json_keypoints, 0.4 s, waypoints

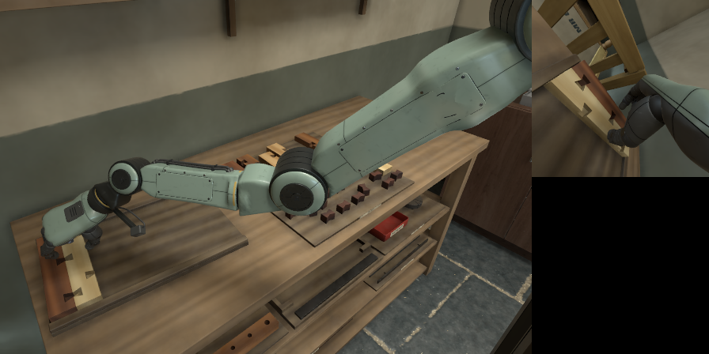R 744 444 74, 47 3 -88, 24 96 15, 33, tips 20 21 149, 20 93 150, 8 52 89, -14 48 80. Base. Camera 39 557 649, 56 -61 -56, -74 -67 0
{"arm": {"points": [687.9, 440.4, 179.5, 738.1, 418.3, 69.5, 750.5, 468.9, 77.7], "thumb": [19.8, 20.6, 148.7], "index": [19.5, 92.7, 150.1], "middle": [8.0, 52.2, 89.3], "ring": [-13.6, 48.3, 79.5]}, "base": [0.0, 0.0, 0.000]}

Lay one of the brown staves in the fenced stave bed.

{"arm": {"points": [688.7, 442.9, 184.3, 737.7, 417.8, 74.3, 750.9, 469.6, 81.6], "thumb": [19.7, 19.3, 148.7], "index": [19.5, 92.6, 150.1], "middle": [8.0, 52.0, 89.1], "ring": [-13.7, 48.4, 79.2]}, "base": [-0.2, 0.0, -0.001]}
